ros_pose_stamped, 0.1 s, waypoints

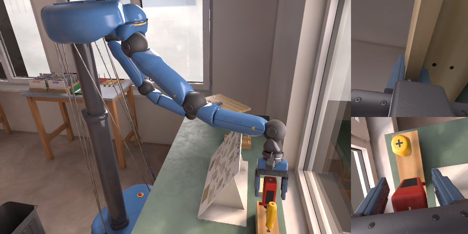R 321 -822 982, -21 -27 -94, -77 64 -1, 76. L 649 -38 935, 100 9 -3, -3 0 -100, 19. Base. Camera -235 -1308 1648, 36 81 -46, 90 -43 -6
right_pose: {position: {x: 0.3211, y: -0.8220, z: 0.9816}, orientation: {x: 0.419, y: -0.891, z: 0.078, w: 0.155}}
right_gripper: {position: 0.0759}
left_pose: {position: {x: 0.6491, y: -0.0385, z: 0.9346}, orientation: {x: -0.531, y: 0.484, z: -0.468, w: 0.514}}
left_gripper: {position: 0.0194}
base: {forward: 0.0000, left: 0.0000, turn_left: 0.000}

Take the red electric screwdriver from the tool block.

right_pose: {position: {x: 0.3205, y: -0.8221, z: 0.9660}, orientation: {x: 0.415, y: -0.893, z: 0.072, w: 0.157}}
left_pose: {position: {x: 0.6491, y: -0.0371, z: 0.9356}, orientation: {x: -0.527, y: 0.482, z: -0.468, w: 0.520}}
left_gripper: {position: 0.0000}
base: {forward: 0.0003, left: 0.0001, turn_left: 0.000}
